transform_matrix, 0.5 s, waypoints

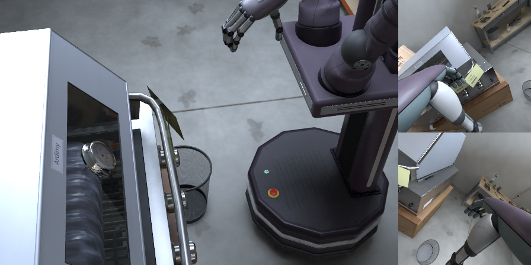R 533 -15 1275, 0 0 -100, 100 0 0, 114, tips 15 -24 137, 21 109 141, 4 109 141, -13 110 136, -28 111 118. L 438 375 1325, 0 -2 -100, -100 -1 0, 99, tips 15 15 139, 21 -99 141, 4 -100 141, -13 -100 136, -27 -102 121. Camera 724 1385 2099, -10 -68 -73, -99 16 -1
right matrix: 0.000 1.000 -0.002 0.533 1.000 0.000 -0.001 -0.015 -0.001 -0.002 -1.000 1.275; gripper: 0.114; thumb: 0.015 -0.024 0.137; index: 0.021 0.109 0.141; middle: 0.004 0.109 0.141; ring: -0.013 0.110 0.136; little: -0.028 0.111 0.118
left matrix: 0.008 -1.000 0.000 0.438 -1.000 -0.008 -0.020 0.375 0.020 0.001 -1.000 1.325; gripper: 0.099; thumb: 0.015 0.015 0.139; index: 0.021 -0.099 0.141; middle: 0.004 -0.100 0.141; ring: -0.013 -0.100 0.136; little: -0.027 -0.102 0.121

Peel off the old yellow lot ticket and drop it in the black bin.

right matrix: 0.000 1.000 -0.001 0.533 1.000 0.000 -0.001 -0.015 -0.001 -0.001 -1.000 1.275
left matrix: 0.129 -0.988 0.080 0.468 -0.931 -0.149 -0.334 0.424 0.342 -0.031 -0.939 1.273; gripper: 0.065; thumb: 0.015 -0.002 0.139; index: 0.021 -0.083 0.141; middle: 0.004 -0.084 0.141; ring: -0.012 -0.084 0.136; little: -0.027 -0.085 0.121
